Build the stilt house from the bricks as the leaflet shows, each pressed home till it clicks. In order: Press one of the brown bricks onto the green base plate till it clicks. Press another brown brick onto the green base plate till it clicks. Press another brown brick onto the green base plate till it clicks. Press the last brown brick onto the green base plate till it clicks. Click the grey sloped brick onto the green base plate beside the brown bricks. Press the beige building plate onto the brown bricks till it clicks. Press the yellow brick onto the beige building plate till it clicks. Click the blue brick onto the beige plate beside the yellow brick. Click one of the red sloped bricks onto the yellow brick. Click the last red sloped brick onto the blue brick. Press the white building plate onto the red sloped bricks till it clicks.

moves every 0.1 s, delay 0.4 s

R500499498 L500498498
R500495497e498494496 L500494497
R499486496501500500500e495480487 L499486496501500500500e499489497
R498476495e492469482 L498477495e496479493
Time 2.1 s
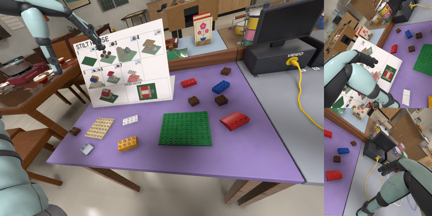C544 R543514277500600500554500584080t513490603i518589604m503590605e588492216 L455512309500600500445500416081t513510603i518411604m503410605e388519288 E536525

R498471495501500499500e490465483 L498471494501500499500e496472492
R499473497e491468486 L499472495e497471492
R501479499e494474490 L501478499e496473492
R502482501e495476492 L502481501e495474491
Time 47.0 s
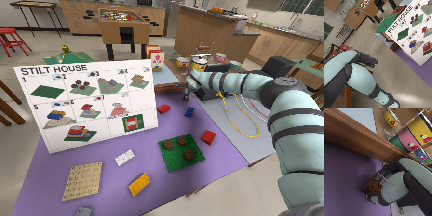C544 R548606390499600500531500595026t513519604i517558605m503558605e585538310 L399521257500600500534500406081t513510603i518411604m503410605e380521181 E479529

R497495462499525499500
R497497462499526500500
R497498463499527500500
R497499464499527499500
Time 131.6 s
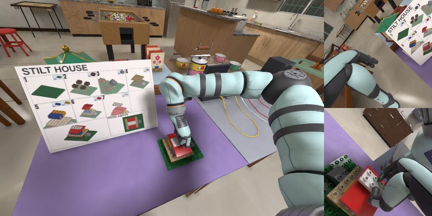C544 R526596308500600498536499407006t514526588i515553589m505537555e582535312 L399521258500600500534500406081t513510603i518411604m503410605e380521182 E479529

R501497500
R501496499
R501497499
hold
Rt500502499i500498499
Rm500500501
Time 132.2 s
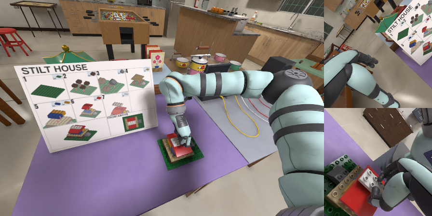C544 R526595307500600498536498407006t514527590i515553591m505537555e582534311 L399521258500600500534500406081t513510603i518411604m503410605e380521182 E479529

hold
Rm500500502
R500500499500501499500
R501500498
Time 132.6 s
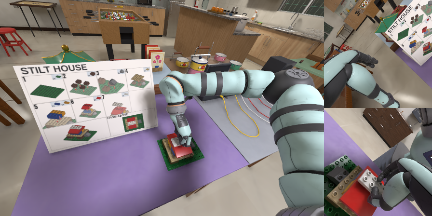C544 R526595307500600498536498407006t514527590i515553591m505537555e583534311 L399521257500600500534500406081t513510603i518411604m503410605e380521182 E479529

R502501499
hold
R500501501
R499501500
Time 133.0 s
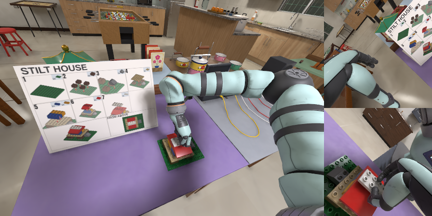C544 R526595307501600498535498406006t514526590i515553591m505537557e582534311 L399521257500600500534500406081t513510603i518411604m503410605e380521181 E479529

R499501498t501503499
Rt501504499i501497499m500500499
R501501497t501505498i501496499m500500498
R503501498i501495499
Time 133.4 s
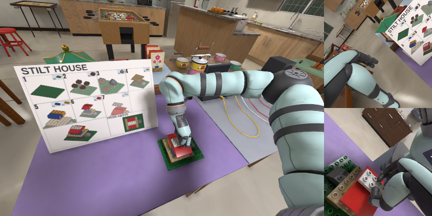C544 R526595307501600498535498406006t514526590i515553591m505537557e582534311 L399521257500600500534500406081t513510603i518411604m503410605e380521182 E479529

R503501500m500500498
R502502501m500500498
R501504500m500501498
R500506500
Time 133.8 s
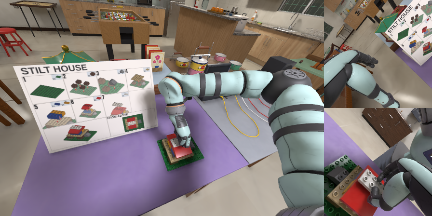C544 R526595306501600498535498406006t515526590i515553591m505537556e582535311 L399521257500600500534500406081t513510603i518411604m503410605e380521182 E479529

R500508500t500504499i500497499
R501509500i500497500m500500501
R501510500
R501509500
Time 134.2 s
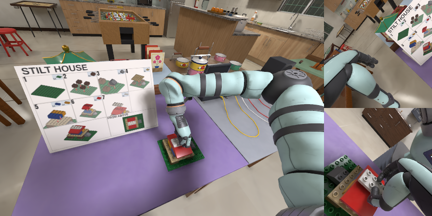C544 R526596307501600498535498406006t515526590i515553590m505538553e582535312 L399521258500600500534500406081t513510603i518411604m503410605e380521182 E479529

Rm500499502
hold
hold
R501504500501500501500t500503500i500498501m500500501
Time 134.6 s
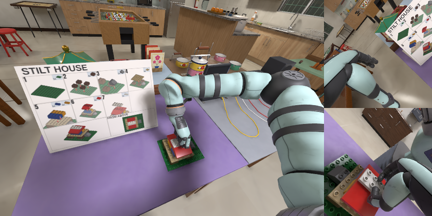C544 R526597307501600498535498406007t515526589i515553589m505538554e582536312 L399521258500600500534500406081t513510603i518411604m503410605e380521182 E479529

R501500500502500501500t500500501i499501502m500500503
R501500500t500495502i499505502m500500505
Rt500493502i499506502m500500505
Rt500493502i499506502m500500502
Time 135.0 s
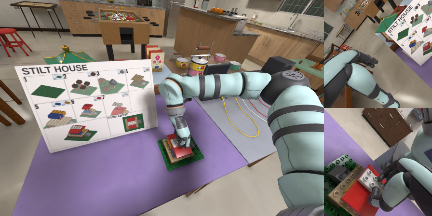C544 R526597307500600499535499406006t515526589i515553589m505537556e582535312 L399521258500600500534500406081t513510603i518411604m503410605e380521182 E479529

R501499499t500495501i499507503m500500502
R501493498t500496501i499507503
R501483498t500500499i499506502m500500502
R501468499
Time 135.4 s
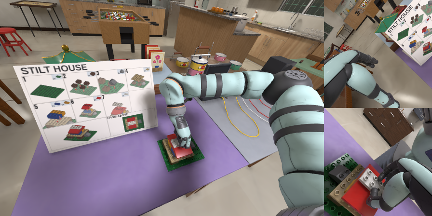C544 R526596307500600500535500406011t514522590i515555590m505537561e583535311 L399521257500600500534500406081t513510603i518411604m503410605e380521182 E479529

R500456499i500499499
R500454499i500497499
R501458500
R501468500
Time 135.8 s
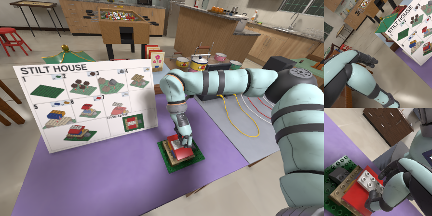C544 R526589307500600500535500406017t514519591i514562592m505537562e584531310 L399521257500600500534500406081t513510603i518411604m503410605e380521181 E479529

R500480499
R501491499
R501497499
hold
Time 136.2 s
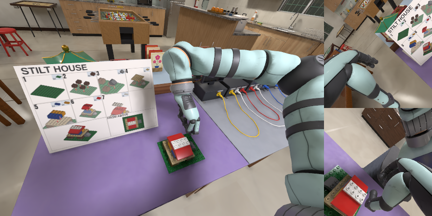C544 R526571307500600500535500406016t514520590i514559591m505537563e584523308 L399521257500600500534500406081t513510603i518411604m503410605e380521182 E479529

R501499499
hold
hold
hold
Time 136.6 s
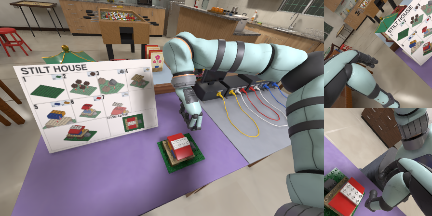C544 R526569307500600500535500406015t514520590i514559591m505537563e584522307 L399521257500600500534500406081t513510603i518411604m503410605e380521181 E479529

hold
hold
hold
hold
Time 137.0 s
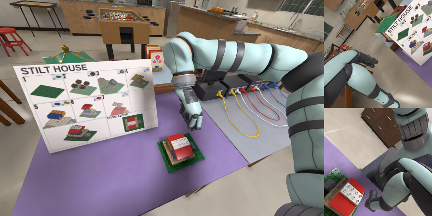C544 R526569307500600500535500406015t514520590i514559591m505537563e584522307 L399521257500600500534500406081t513510603i518411604m503410605e380521181 E479529

hold
hold
hold
hold
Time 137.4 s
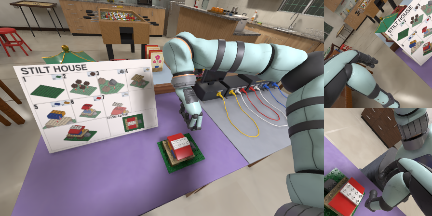C544 R526569307500600500535500406015t514520590i514559591m505537563e584522307 L399521257500600500534500406081t513510603i518411604m503410605e380521181 E479529

done
